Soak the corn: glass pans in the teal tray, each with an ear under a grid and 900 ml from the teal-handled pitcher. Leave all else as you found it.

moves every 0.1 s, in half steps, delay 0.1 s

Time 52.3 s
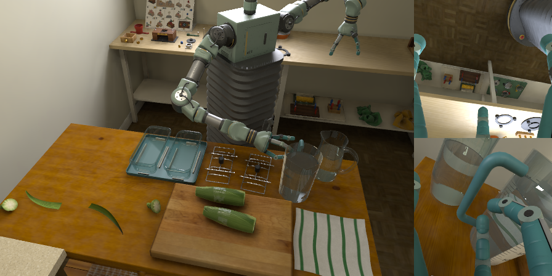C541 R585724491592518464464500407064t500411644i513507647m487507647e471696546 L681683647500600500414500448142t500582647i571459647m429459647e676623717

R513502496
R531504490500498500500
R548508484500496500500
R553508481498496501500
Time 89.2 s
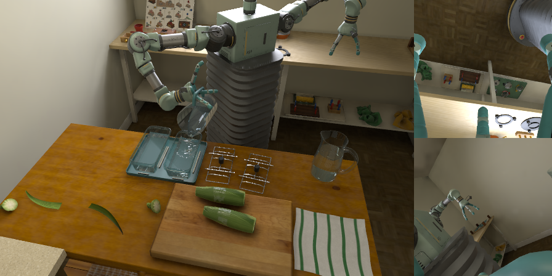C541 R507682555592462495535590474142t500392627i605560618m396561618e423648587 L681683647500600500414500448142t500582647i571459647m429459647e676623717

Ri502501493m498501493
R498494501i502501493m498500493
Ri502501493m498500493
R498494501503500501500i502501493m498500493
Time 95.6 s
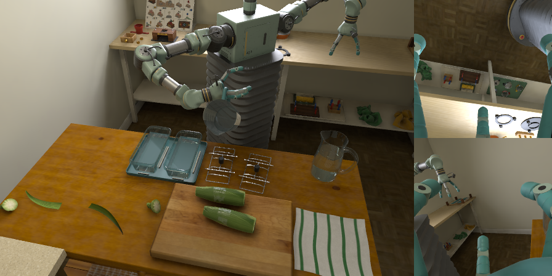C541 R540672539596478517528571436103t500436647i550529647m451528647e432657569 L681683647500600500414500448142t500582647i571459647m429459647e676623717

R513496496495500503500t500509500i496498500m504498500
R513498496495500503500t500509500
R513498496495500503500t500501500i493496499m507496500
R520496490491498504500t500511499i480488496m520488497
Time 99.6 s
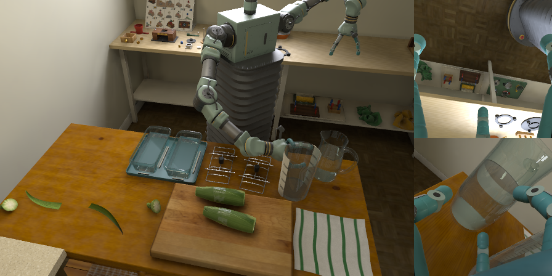C541 R603729495598518504506489401084t500449647i543525646m457525646e497687534 L681683647500600500414500448142t500582647i571459647m429459647e676623717

hold
hold
R499498503
hold
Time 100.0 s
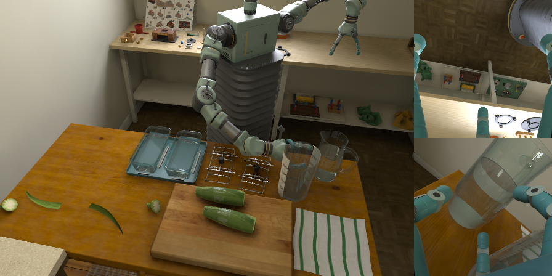C541 R603729494598517501503489401084t500449647i543525646m457525646e496687534 L681683647500600500414500448142t500582647i571459647m429459647e676623717

Rm499500500
R499496503
R500496504
Rm498499501
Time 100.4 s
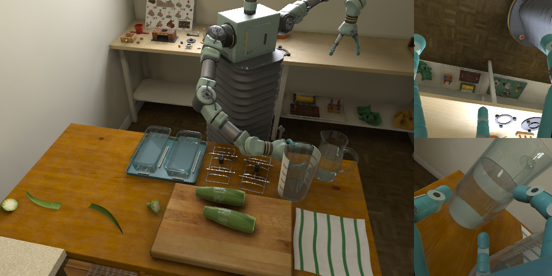C541 R603729494598517501503489401084t500449647i543525646m457526646e496687534 L681683647500600500414500448142t500582647i571459647m429459647e676623717

hold
Ri501501500m500499500
Rm501500499
hold
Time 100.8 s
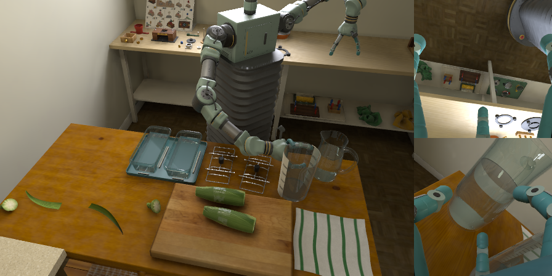C541 R603729494599517501503489401085t500449647i543525646m455525647e496687534 L681683647500600500414500448142t500582647i571459647m429459647e676623717

Rt500487500i488493501m514493500
R498498501i493496504m509496503
Rt500480497i493496503m508496502
Rt500483497i491495502m509495502
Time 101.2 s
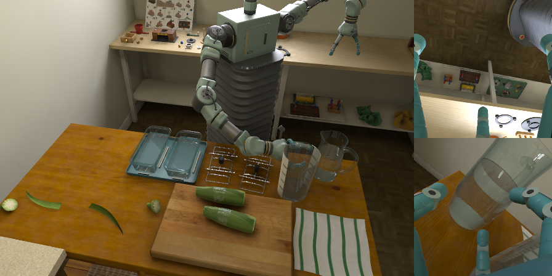C541 R603729494599517501503489401081t500440647i537522648m464521647e496687534 L681683647500600500414500448142t500582647i571459647m429459647e676623717

Rt500486497i487493499m511493500
Rt500491499i487492499m511493500
Rt500492499i487492498m512493498
Rt500493499i488493498m512493498
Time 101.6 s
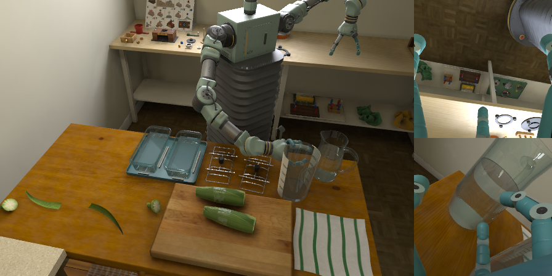C541 R603729494599517501503489401076t500422644i526515649m474515649e496688534 L681683647500600500414500448142t500582647i571459647m429459647e676623717

Rt500493498i490495498
Rt500493498i494496498m506497499
Rt500493498i493496498
Rt500494499i493496498
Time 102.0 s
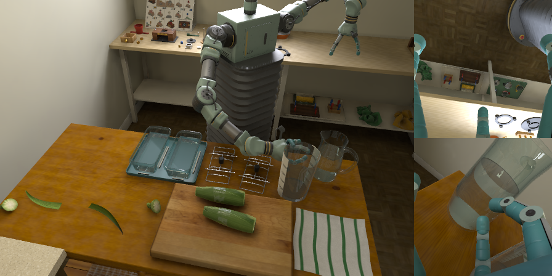C541 R603729494599517501503489401064t500413642i514508647m485508647e496688534 L681683647500600500414500448142t500582647i571459647m429459647e676623717

Rt500494498
Rt500493497i498499500
Rt500491495i504502501
Rt500492495i509505502
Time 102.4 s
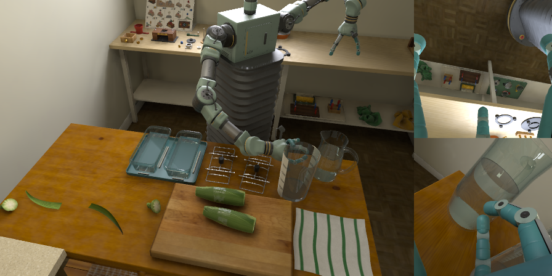C541 R603729494599517501503489401064t500405639i508505645m487508647e496688534 L681683647500600500414500448142t500582647i571459647m429459647e676623717

R496496502t500492495i511506502
Rt500494496i511506502
Ri508504501
Rt500500499i499499500
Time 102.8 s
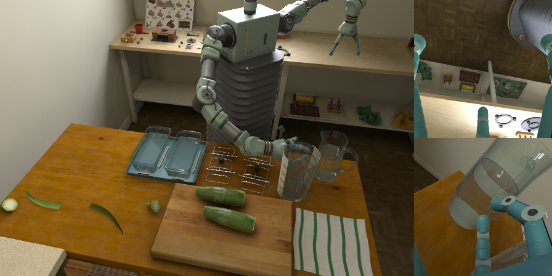C541 R603729494599517501503489401079t500394633i518511648m487508647e496687534 L681683647500600500414500448142t500582647i571459647m429459647e676623717

Rt500501500i494497499
Ri492496499
Rt500499500
R499498498500508500500
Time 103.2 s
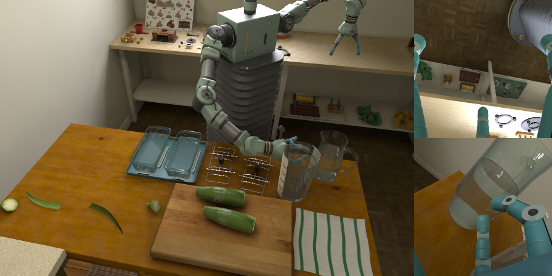C541 R603729494599517501503489401078t500394632i516509647m487508647e496687534 L681683647500600500414500448142t500582647i571459647m429459647e676623717

R499498494502514499500
R500500491502522499500t500501501
R501498488504524500500
R505500488504524500500
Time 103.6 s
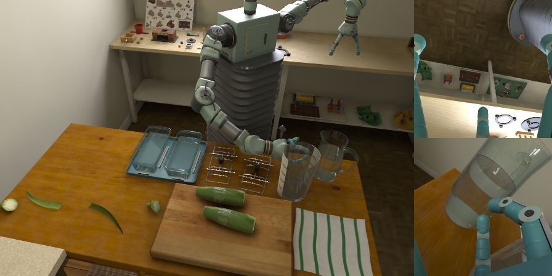C541 R604729493598517494496490401076t500393633i514508647m487508647e494689535 L681683647500600500414500448142t500582647i571459647m429459647e676623717

R510498488504524498500t500501501
R515498490502524499500t500501500
R518498491502524499500
R518496491502524499500
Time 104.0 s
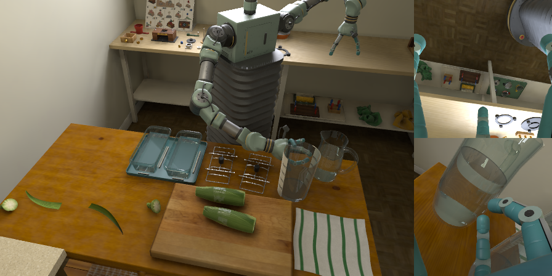C541 R605730490596517479480492402075t500394634i514508647m487508647e493693537 L681683647500600500414500448142t500582647i571459647m429459647e676623717

R515498490502522499500t500498499
R515496490502522499500t500498499
R512496492504520498500
R495494498t500501501
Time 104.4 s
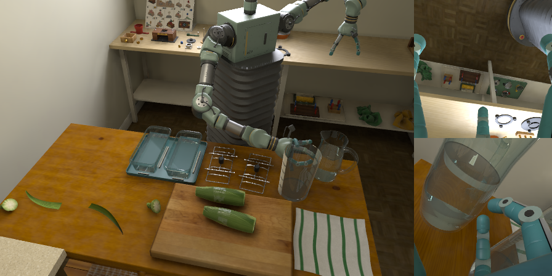C541 R609730488592517466467494406076t500393632i514508647m487508647e494701540 L681683647500600500414500448142t500582647i571459647m429459647e676623717

R478492506502502499500
R465490510502496499500
R461490512504492498500t500501500
R454488511504492498500
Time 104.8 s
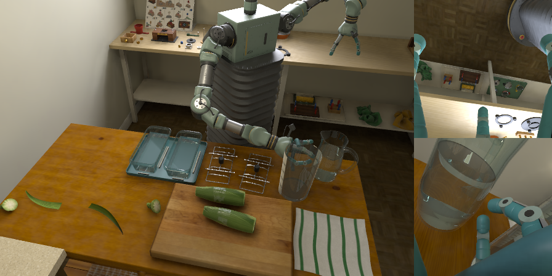C541 R607729488591517463463495407076t500394633i514508647m487508647e492703542 L681683647500600500414500448142t500582647i571459647m429459647e676623717

R449488509504492498500t500500499
R444488512504492498500t500498499
R439488512504492498500t500498499
R430484516504494498500
